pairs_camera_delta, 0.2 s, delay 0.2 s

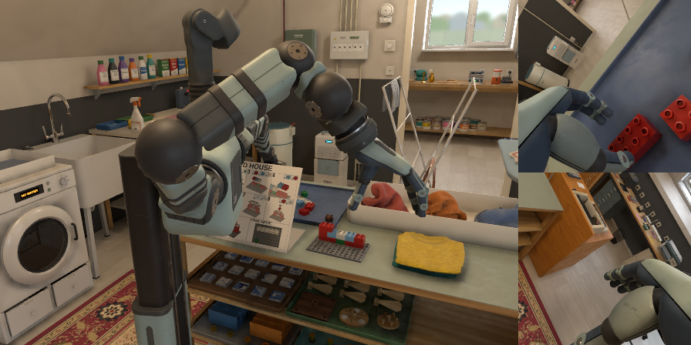R 202 53 650, 2 95 31, 99 2 -12, 81, tips 13 -10 103, 18 89 104, 3 90 105, -11 90 102. L 88 49 1915, 1 95 31, -44 28 -85, 44, tips 12 -10 104, 20 -68 105, 6 -67 105, -8 -34 55. Base. Camera 701, -2 -95 -31

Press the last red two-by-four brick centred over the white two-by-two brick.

R: position x=+0 y=+0 z=+0 rotation rx=+0.1 ry=+0.0 rz=+0.0 | L: position x=+0 y=+0 z=-2 grip=+1 thumb thumb_x=+0 thumb_y=+0 thumb_z=+0 index index_x=+0 index_y=+0 index_z=+0 middle middle_x=+0 middle_y=+0 middle_z=+0 ring ring_x=+0 ring_y=+0 ring_z=+0 | base forward=+0 left=+0 turn_left=+0.0
